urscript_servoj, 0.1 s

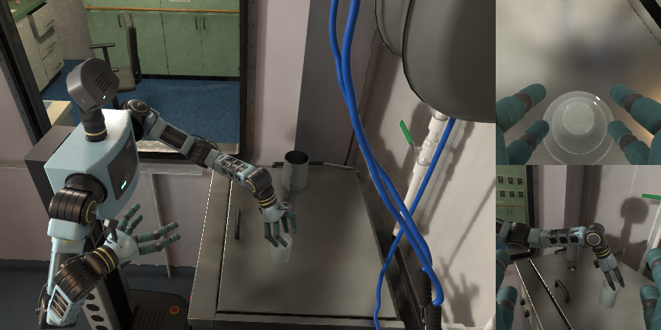R joints -7 34 61 134 -51 87 -124, 315 -285 1348, 48 88 -7, 88 -47 10, 112, tips 19 -66 131, 19 66 131, -19 66 131, -19 -66 131. L joints 61 -3 -49 60 32 -76 108, 646 -45 1075, 46 -23 -86, -44 -90 0, 53, tips 19 34 131, 19 -35 131, -19 -35 131, -19 36 132. Torso joints 831. Camera 616 -921 2067, -9 78 -62, 99 12 1
servoj([-0.1243, 0.5990, 1.0612, 2.3349, -0.8888, 1.5256, -2.1685]) # right
rq_move(0) # right
set_thumb([0.019, -0.066, 0.131]) # right
set_index([0.019, 0.066, 0.131]) # right
set_middle([-0.019, 0.066, 0.131]) # right
set_ring([-0.019, -0.066, 0.131]) # right
servoj([1.0624, -0.0457, -0.8490, 1.0504, 0.5668, -1.3346, 1.8886]) # left
rq_move(134) # left
set_thumb([0.019, 0.034, 0.131]) # left
set_index([0.019, -0.035, 0.131]) # left
set_middle([-0.019, -0.035, 0.131]) # left
set_ring([-0.019, 0.036, 0.132]) # left
set_torso([0.831])

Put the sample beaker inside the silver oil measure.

servoj([-0.1243, 0.5992, 1.0608, 2.3361, -0.8892, 1.5247, -2.1677]) # right
servoj([1.0609, -0.0087, -0.8337, 1.1053, 0.5697, -1.3466, 1.8821]) # left
rq_move(180) # left
set_thumb([0.019, 0.022, 0.131]) # left
set_index([0.019, -0.023, 0.131]) # left
set_middle([-0.019, -0.023, 0.131]) # left
set_ring([-0.019, 0.024, 0.132]) # left
